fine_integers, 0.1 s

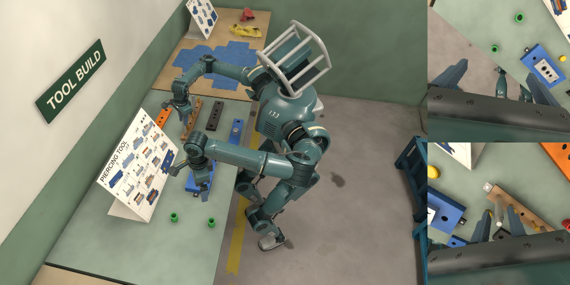R 447 -245 124, 0 0 -100, 34 -94 0, 31. L 493 268 296, 0 0 -100, 0 -100 0, 110. Base. Camera 599 821 1122, -19 -65 -74, -96 29 -2
44731,-24484,12352,30902,5389,-23,3100,49275,26795,29622,31408,19,5,11000,0,0,0

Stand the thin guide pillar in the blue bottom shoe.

44723,-24476,9532,30909,5382,-8,3100,49274,26797,29611,31408,20,6,11000,1,19,2
